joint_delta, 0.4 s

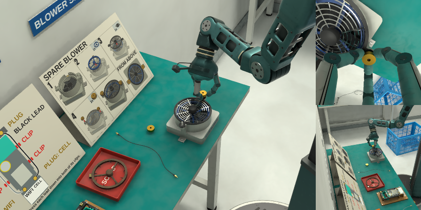R joints 4 10 83 37 -111 69, 406 42 90, 0 0 -100, 43 -90 0, 22, tips 0 -18 152, 17 10 152, -17 10 152. Torso joints 837. Camera -400 712 1076, 61 -36 -70, -57 -82 -7

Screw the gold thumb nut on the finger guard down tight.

R509486520515534558484t500512493i484490490m515491492
